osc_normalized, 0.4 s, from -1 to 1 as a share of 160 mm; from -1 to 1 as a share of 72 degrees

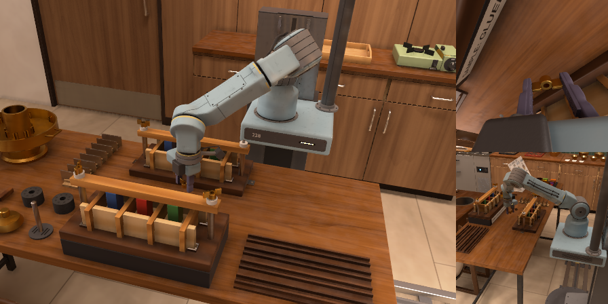R 586 -164 64, 1 0 -100, -57 -82 0, 41. Base. Camera 1417 124 704, -84 -19 -51, -24 97 5

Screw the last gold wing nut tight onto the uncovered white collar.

[-0.208, 0.165, 0.585, -0.001, 0.002, 0.299, 0.17, 0.000, 0.000, 0.000]
